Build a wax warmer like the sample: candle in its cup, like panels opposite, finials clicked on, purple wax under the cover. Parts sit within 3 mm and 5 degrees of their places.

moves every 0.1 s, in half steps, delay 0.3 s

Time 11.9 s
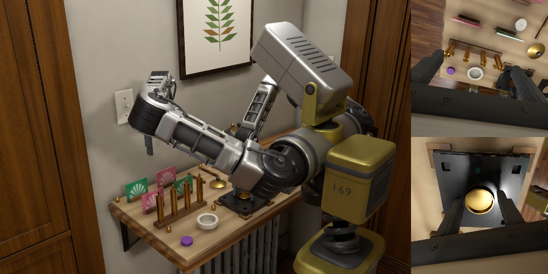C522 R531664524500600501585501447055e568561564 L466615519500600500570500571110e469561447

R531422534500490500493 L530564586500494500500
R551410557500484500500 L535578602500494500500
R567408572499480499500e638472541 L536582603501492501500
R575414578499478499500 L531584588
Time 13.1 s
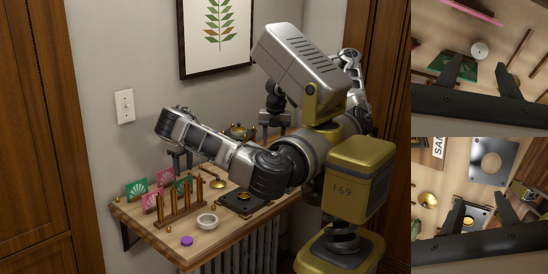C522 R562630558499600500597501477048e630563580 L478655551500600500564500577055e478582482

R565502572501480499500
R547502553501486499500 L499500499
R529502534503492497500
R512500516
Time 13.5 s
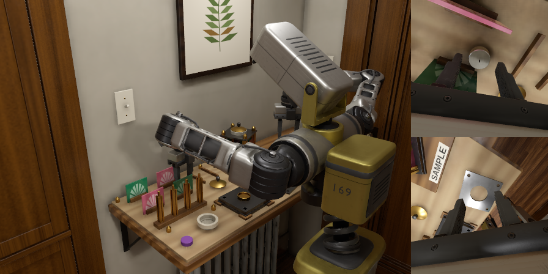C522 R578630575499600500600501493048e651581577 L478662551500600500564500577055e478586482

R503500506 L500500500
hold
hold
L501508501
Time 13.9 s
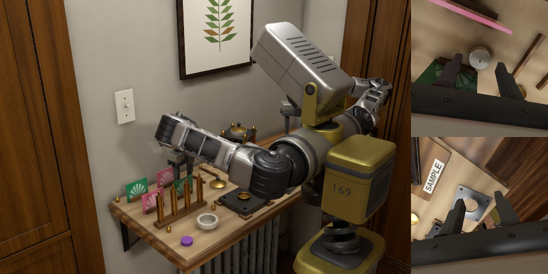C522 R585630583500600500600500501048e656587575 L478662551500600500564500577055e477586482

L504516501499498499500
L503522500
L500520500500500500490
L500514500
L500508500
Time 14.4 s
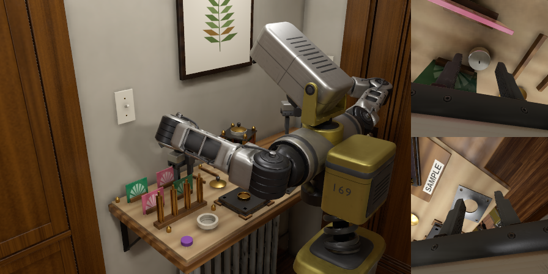C522 R585630583500600501600500501048e656587575 L478664551500600500564500577055e478587483

hold
L500500500
L500498500500500500490
hold
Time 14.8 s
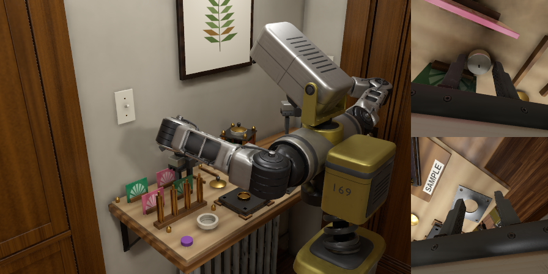C522 R585630583500600501600500500048e656587575 L478667551500600500564500577045e478589483

L500500500
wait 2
L500482500
L500458500
L501426499
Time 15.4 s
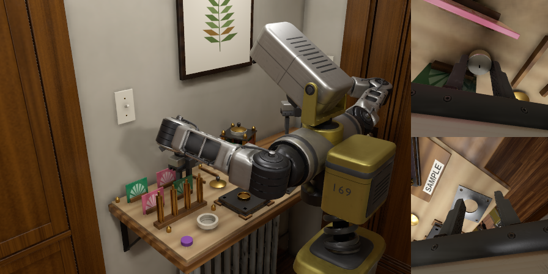C522 R585630583500600501600500500048e656587575 L478667551500600500564500577037e478589483

L510406495
L533404484
L562418470
L590448454e500440467
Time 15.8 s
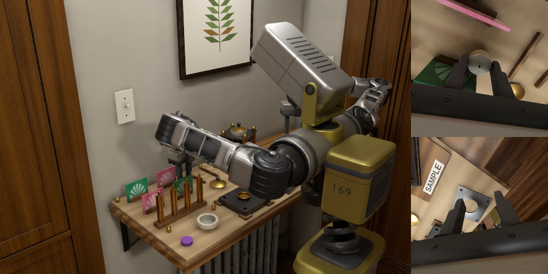C522 R585630583500600501600500500048e656587575 L478659551500600500564500577037e477584482

L609478445e503450473
L617496442e506460481
L620502442e512466495
L620518442e519472506
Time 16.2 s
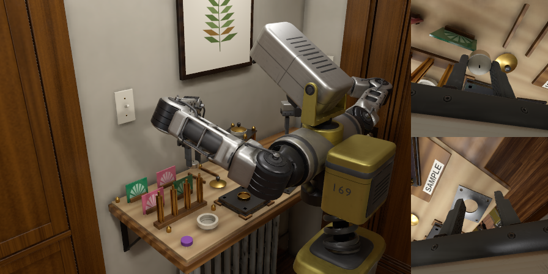C522 R585630583500600501600500500048e656587575 L490642545500600500564500577037e477571476

L616534443
L594556453
L569570465501500499500
L539560481
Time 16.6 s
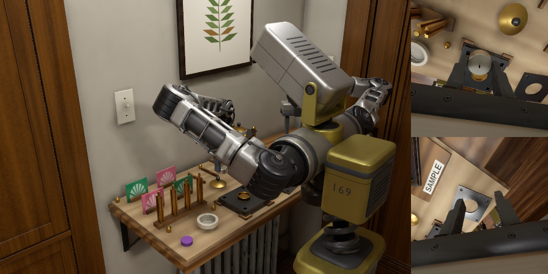C522 R585630583500600501600500500048e656587575 L516642533499600500564500577037e480563475

L515538495
L503520500
L500508500
L500502500
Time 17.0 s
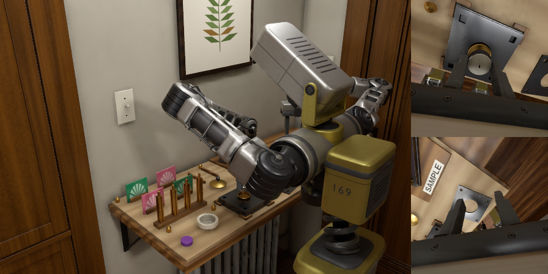C522 R585630583500600501600500500048e656587575 L531655525500600501564500577037e484565481

hold
hold
L497502500
L497506500499500499500
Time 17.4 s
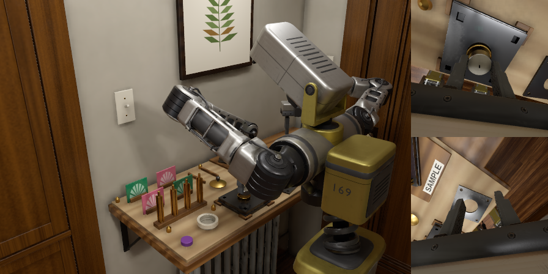C522 R585630583500600501600500500048e656587575 L531657525500600501564500577037e484567483

L497510500
L499512499
L500512500499500501500
L500512500
L500510500
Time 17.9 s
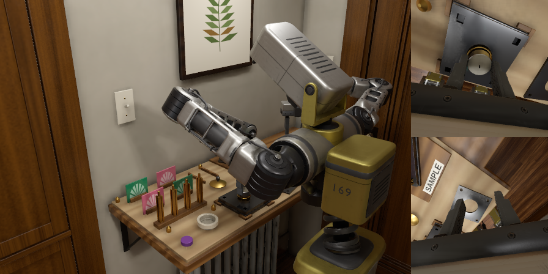C522 R585630583500600501600500500048e656587575 L531659525501600500564500577037e484568483

L500510500
hold
hold
L500500500
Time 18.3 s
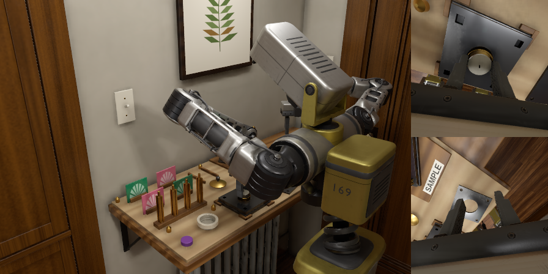C522 R585630583500600501600500500048e656587575 L531661525500600499564501577037e484569484

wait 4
L500500500500500500511
hold
hold
hold
L500492500
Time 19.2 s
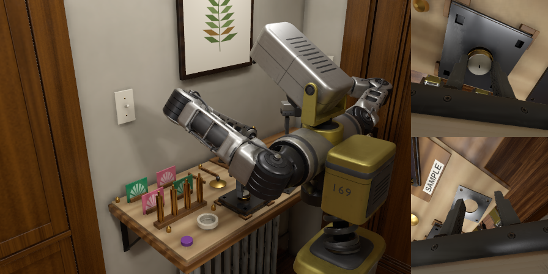C522 R585630583500600501600500500048e656587575 L531661525500600499564501577042e484570484

L497476500
L482452500500502500500
L456424495500504500500
L425408494500508500485
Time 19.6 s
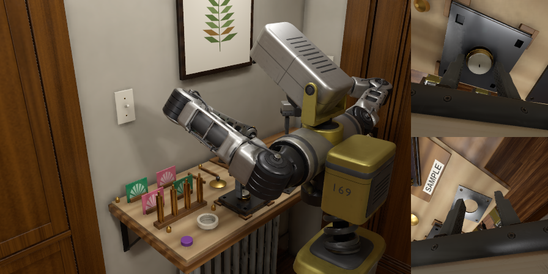C522 R585630583500600501600500500048e656587575 L531660525500600499564501577048e484569484

L396408492500510500500
L382430490500512500500e457490413
L382462490500512500500e464504427
L401486494500510500500e473512449
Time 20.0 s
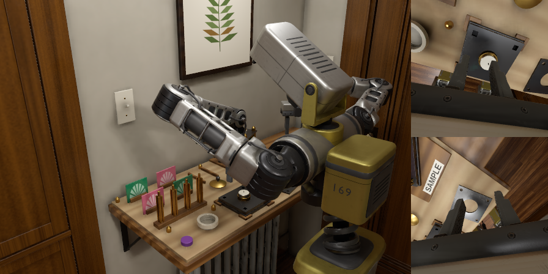C522 R585630583500600501600500500048e656587575 L519644524500600500567500574033e479564473

L432498495500508500500e484512470
L462502498
L484502499
hold
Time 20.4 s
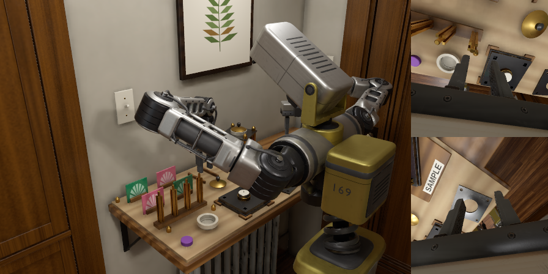C522 R585630583500600501600500500048e656587575 L496636522501600500573499569033e471564457

hold
hold
L501514501
L501530501
L501546501500500503500
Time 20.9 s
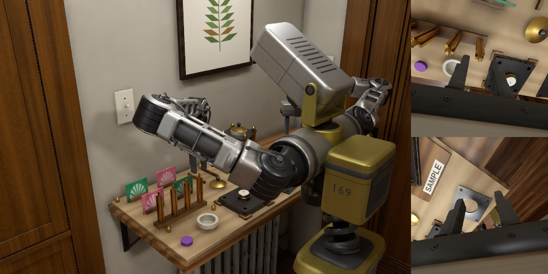C522 R585630583500600501600500500048e656587575 L493636522501600500573500568033e470565455

L500554500
L500552500
L500544500500500500490
L500528500
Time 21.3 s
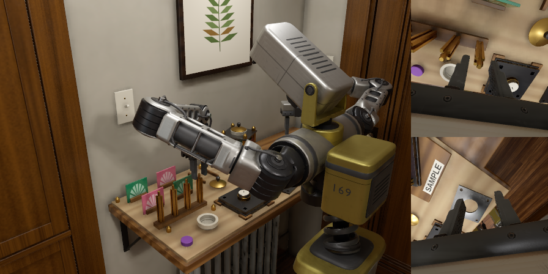C522 R585630583500600501600500500048e656587575 L493643522499600500574501568033e469567457

L500516500
hold
hold
L500500500500500500488
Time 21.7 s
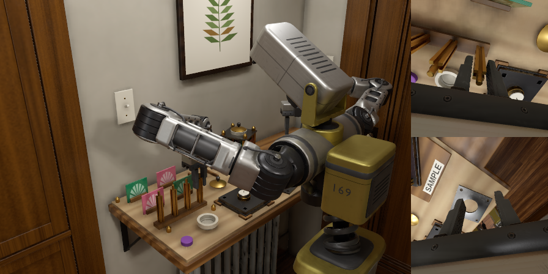C522 R585630583500600501600500500048e656587575 L493651522499600500573501568023e468571459

hold
hold
hold
L500500500500500500494
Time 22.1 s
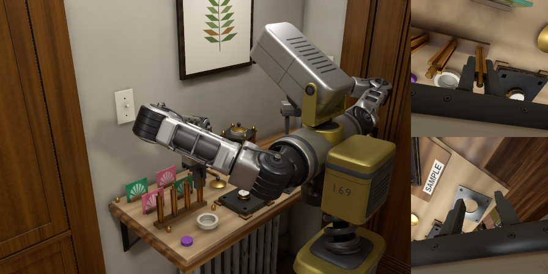C522 R585630583500600501600500500048e656587575 L493652522499600500574501568016e468572459

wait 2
L500480500
L503460500e507476493
L523438502e512462495
L550430502e519458503
L585448504e525466526
L612476504e535472548
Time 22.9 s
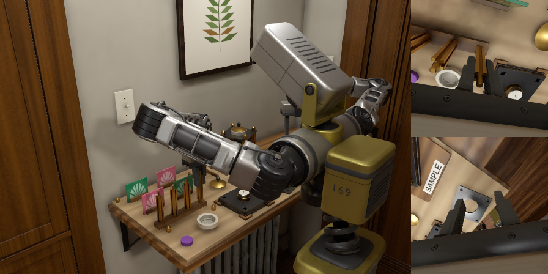C522 R585630583500600501600500500048e656587575 L493648522499600500573500568016e469570458

L628494505500500497500e544474561
L631500505e553476567
L631500505
L625502505
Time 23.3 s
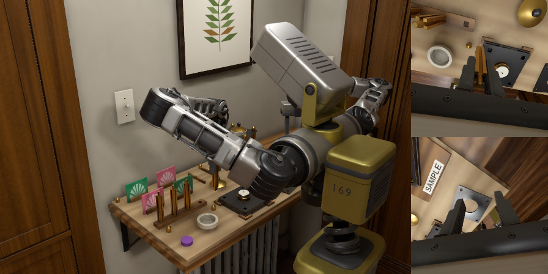C522 R585630583500600501600500500048e656587575 L510637523499600500574501568016e474562464

L604516505
L575528503
L541532502
L513528501
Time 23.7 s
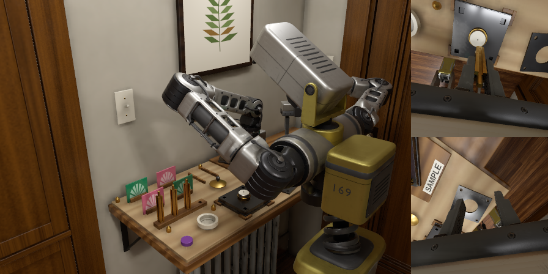C522 R585630583500600501600500500048e656587575 L537638524500600500574500568016e487558479

L500518500
L500508500
L500502500
hold
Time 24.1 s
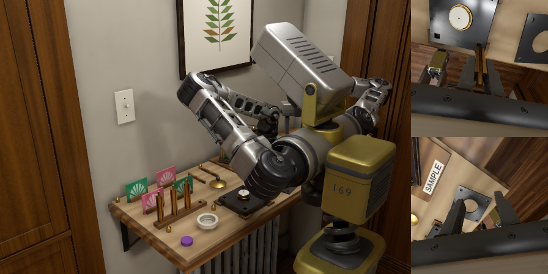C522 R585630583500600501600500500048e656587575 L548644524500600500573500568016e494560486

hold
hold
hold
L500504500
L500508500500502500500
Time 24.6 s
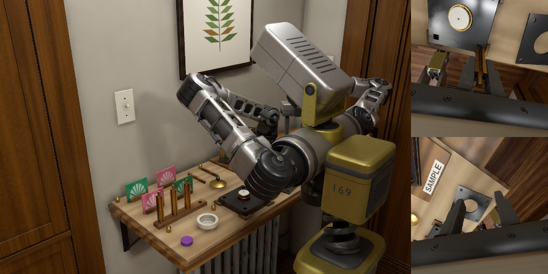C522 R585630583500600501600500500048e656587575 L548645524500600500574500568016e494560487

L500512500
L500512500
L501510499
L501510499
L500512500e507496504
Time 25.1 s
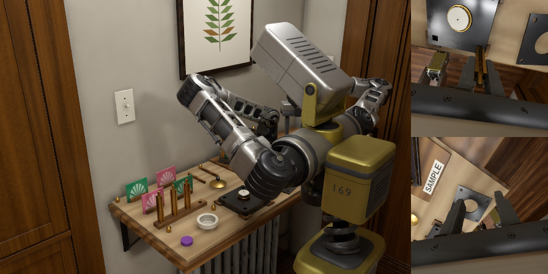C522 R585630583500600501600500500048e656587575 L548647524500600500574500567016e494561487

L500512500e507498504
L500506500e503500503
Le500502500
hold
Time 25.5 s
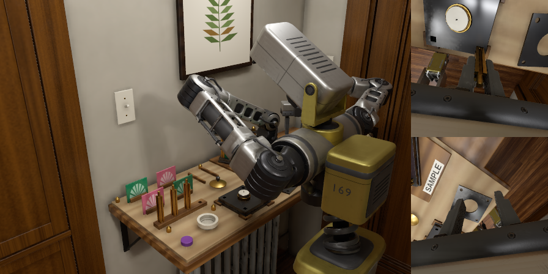C522 R585630583500600501600500500048e656587575 L548649524500600500574500567016e494561488

hold
L500500500501500501510
hold
L500500500500500500500
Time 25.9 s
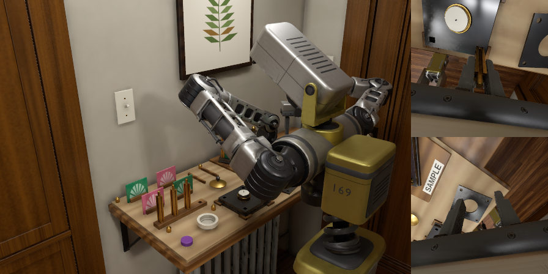C522 R585630583500600501600500500048e656587575 L548650524500600500574500567016e495561488

hold
hold
L500486500
L500468500
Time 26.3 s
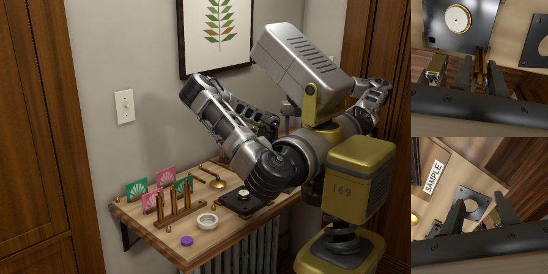C522 R585630583500600501600500500048e656587575 L548650524500600501574500567026e495561488

L497444500
L493426499500500500507
L473438494
L444464490
